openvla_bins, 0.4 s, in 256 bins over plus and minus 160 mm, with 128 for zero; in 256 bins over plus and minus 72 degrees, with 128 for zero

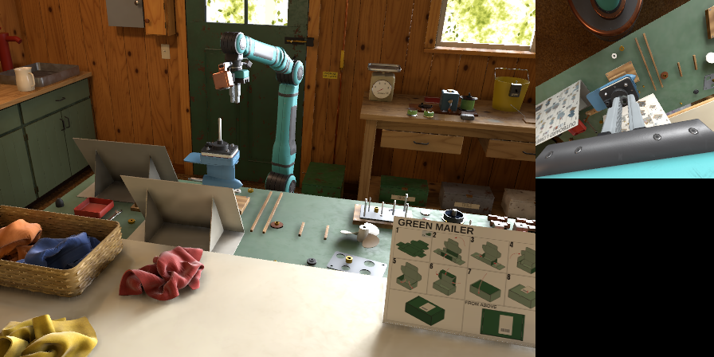R -133 -323 1936, 1 92 38, 90 16 -41, 12. Base. Camera 967, 2 -91 -41

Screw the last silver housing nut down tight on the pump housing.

99 135 131 128 155 140 15 128 128 128
